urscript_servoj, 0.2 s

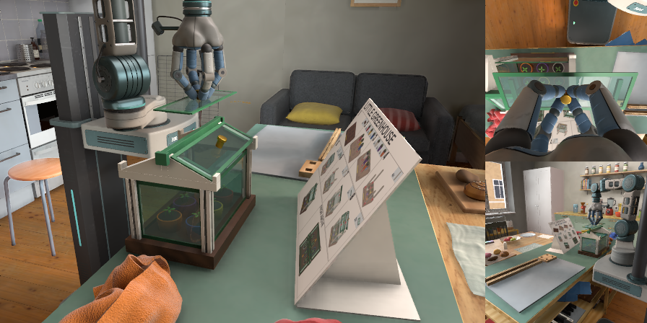R joints 71 -55 -10 109 -2 80 -62, 383 -228 1081, 0 1 -100, 66 75 1, 11, tips 0 -15 156, 15 0 156, 0 14 157, -15 0 156. Torso joints 578. Base. Camera 795 -989 1234, -35 87 -35, 93 38 1
servoj([1.2404, -0.9669, -0.1732, 1.9104, -0.0388, 1.4036, -1.0884])
rq_move(238)
set_thumb([0.000, -0.015, 0.156])
set_index([0.015, 0.000, 0.156])
set_middle([0.000, 0.014, 0.157])
set_ring([-0.015, 0.000, 0.156])
set_torso([0.578])
set_base([0.000, 0.000, 0.0000])

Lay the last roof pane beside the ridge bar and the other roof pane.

servoj([1.3116, -0.8845, -0.0935, 1.8402, -0.0244, 1.3873, -1.2633])
rq_move(255)
set_thumb([0.000, -0.003, 0.149])
set_index([-0.006, 0.000, 0.145])
set_middle([0.000, -0.007, 0.145])
set_ring([0.006, 0.000, 0.145])
set_base([0.000, 0.000, -0.0004])
